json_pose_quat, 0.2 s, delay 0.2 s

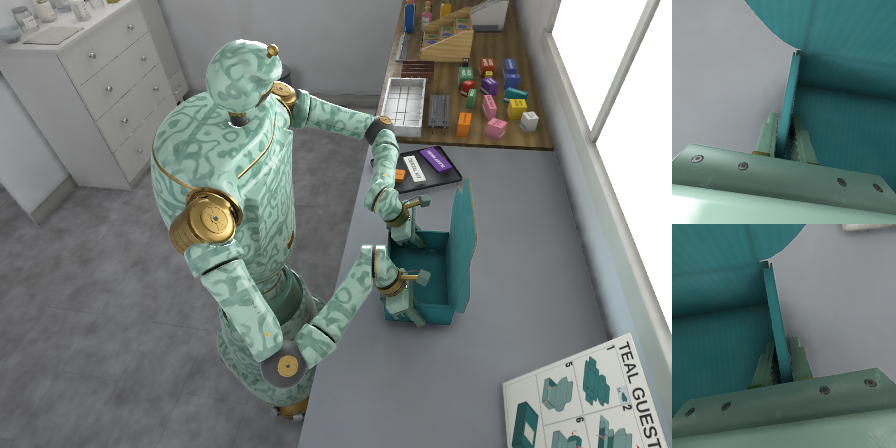R 533 -173 26, 54 -7 -84, 9 -99 14, 17. L 519 69 39, 53 17 -83, 6 -99 -16, 18. Base. Camera 510 -737 927, -20 67 -72, 98 21 -7
{"right": {"position": [0.533, -0.173, 0.026], "rotation": [0.055, 0.956, 0.062, 0.281], "gripper": 0.017}, "left": {"position": [0.519, 0.069, 0.039], "rotation": [0.084, -0.957, -0.009, -0.277], "gripper": 0.018}, "base": [0.000, 0.000, 0.000]}

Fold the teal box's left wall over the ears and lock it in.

{"right": {"position": [0.534, -0.174, 0.022], "rotation": [0.061, 0.953, 0.063, 0.289], "gripper": 0.015}, "left": {"position": [0.519, 0.072, 0.021], "rotation": [0.094, -0.956, -0.011, -0.277], "gripper": 0.015}}
